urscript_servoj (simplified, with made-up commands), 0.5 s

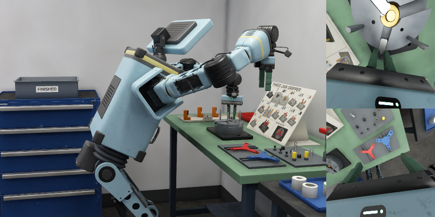R joints 152 62 -95 92 -72 114 -131, 461 -401 309, 1 0 -100, -27 -96 0, 110. L joints 128 25 -106 87 101 -80 119, 550 123 77, 0 0 -100, -86 51 0, 18. Torso joints 406. Base. Camera -327 -1887 487, 23 96 -17, 97 -24 1
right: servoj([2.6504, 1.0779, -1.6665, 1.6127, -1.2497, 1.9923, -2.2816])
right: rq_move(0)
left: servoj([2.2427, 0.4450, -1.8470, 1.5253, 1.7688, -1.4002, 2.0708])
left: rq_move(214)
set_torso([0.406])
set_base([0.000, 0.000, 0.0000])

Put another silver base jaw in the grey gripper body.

left: servoj([2.2411, 0.4473, -1.8478, 1.5264, 1.7670, -1.3986, 2.0698])
left: rq_move(187)
set_base([0.000, 0.000, -0.0001])
